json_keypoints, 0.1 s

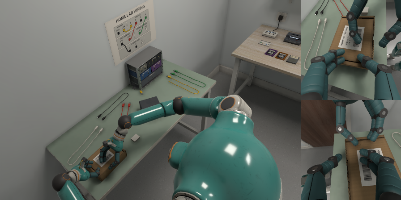R 512 109 76, 13 69 -71, 98 -18 0, 42, tips 0 -30 146, 12 29 147, -12 30 146. L 559 159 73, 15 -69 -71, -99 -4 -17, 30, tips 0 25 145, 12 -23 147, -12 -22 147. Base. Camera -73 433 1077, 44 -56 -70, -84 -54 -9
{"right": {"points": [496.7, 26.6, 161.7, 481.7, 115.0, 76.1, 543.1, 103.6, 76.3], "thumb": [0.0, -30.2, 145.5], "index": [11.5, 29.1, 146.6], "middle": [-11.5, 29.6, 146.3]}, "left": {"points": [541.0, 242.3, 157.4, 534.4, 158.2, 68.5, 583.8, 160.4, 76.8], "thumb": [0.0, 24.5, 145.3], "index": [11.5, -22.9, 146.7], "middle": [-11.5, -22.5, 146.9]}, "base": [0.0, 0.0, 0.000]}

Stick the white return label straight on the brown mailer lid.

{"right": {"points": [494.6, 3.1, 158.1, 478.0, 91.3, 72.2, 541.6, 79.4, 72.0], "thumb": [0.0, -30.3, 145.5], "index": [11.5, 29.3, 146.7], "middle": [-11.5, 33.8, 147.1]}, "left": {"points": [541.1, 240.3, 154.0, 534.0, 156.2, 65.3, 582.1, 158.2, 72.9], "thumb": [0.0, 24.3, 145.0], "index": [11.5, -23.1, 146.3], "middle": [-11.5, -20.5, 146.9]}, "base": [-0.2, 0.0, 0.000]}
